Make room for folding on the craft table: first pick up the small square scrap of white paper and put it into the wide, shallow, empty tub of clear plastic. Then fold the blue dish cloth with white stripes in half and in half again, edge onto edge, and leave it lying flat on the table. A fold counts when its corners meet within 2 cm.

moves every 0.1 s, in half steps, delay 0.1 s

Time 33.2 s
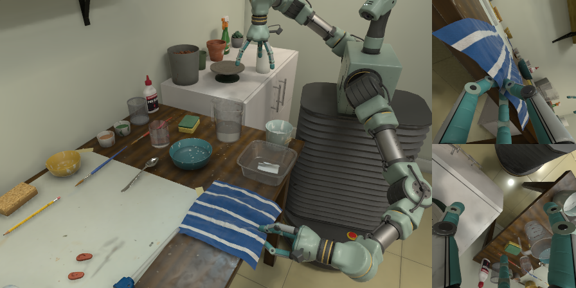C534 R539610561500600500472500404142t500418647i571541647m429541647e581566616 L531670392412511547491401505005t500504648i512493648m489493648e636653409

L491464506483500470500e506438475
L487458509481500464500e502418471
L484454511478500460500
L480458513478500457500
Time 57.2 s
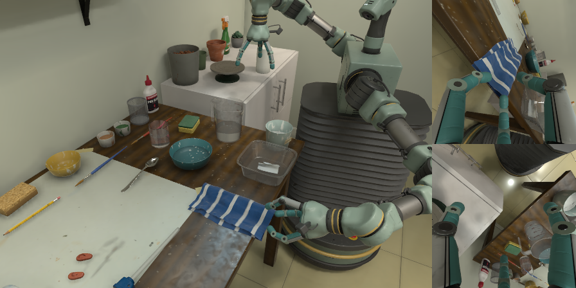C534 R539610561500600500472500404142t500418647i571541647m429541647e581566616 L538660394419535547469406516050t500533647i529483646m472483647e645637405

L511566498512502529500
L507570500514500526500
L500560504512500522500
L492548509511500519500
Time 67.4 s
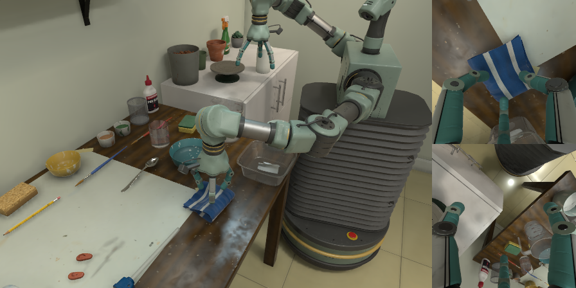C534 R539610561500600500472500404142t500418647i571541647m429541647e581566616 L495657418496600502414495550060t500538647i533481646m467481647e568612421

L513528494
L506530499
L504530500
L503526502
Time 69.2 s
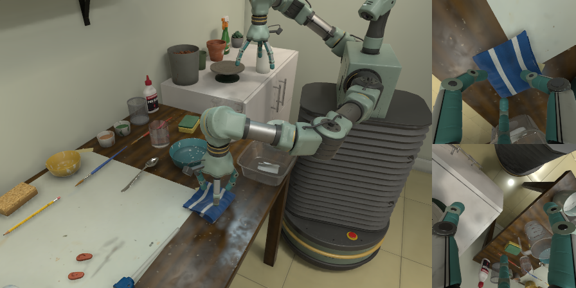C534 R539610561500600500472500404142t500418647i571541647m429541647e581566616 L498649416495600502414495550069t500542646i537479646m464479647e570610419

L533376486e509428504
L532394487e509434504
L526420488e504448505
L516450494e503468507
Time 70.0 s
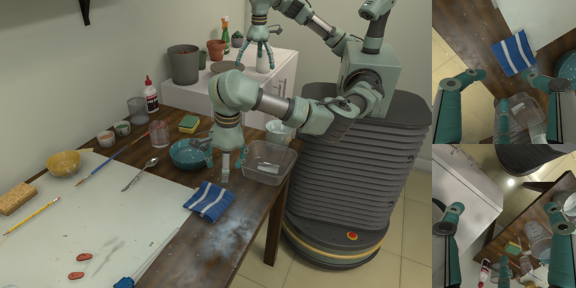C534 R539610561500600500472500404142t500418647i571541647m429541647e581566616 L503632413495600502414495550070t500543646i537478646m463479647e572597419

hold
hold
hold
hold
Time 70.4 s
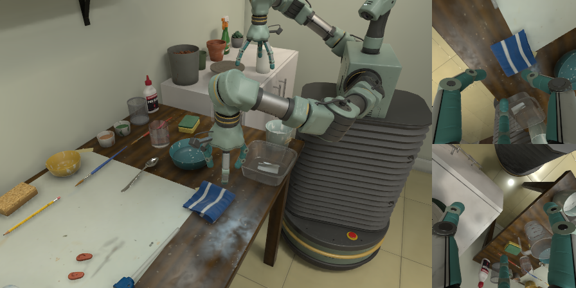C534 R539610561500600500472500404142t500418647i571541647m429541647e581566616 L503632413495600502414495550070t500543646i537478646m463479647e572597419

hold
hold
hold
hold
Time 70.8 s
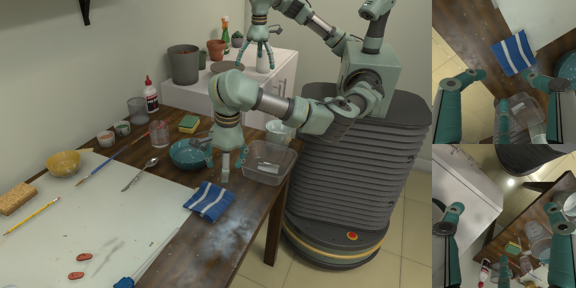C534 R539610561500600500472500404142t500418647i571541647m429541647e581566616 L503632413495600502414495550070t500543646i537478646m463479647e572597419

done
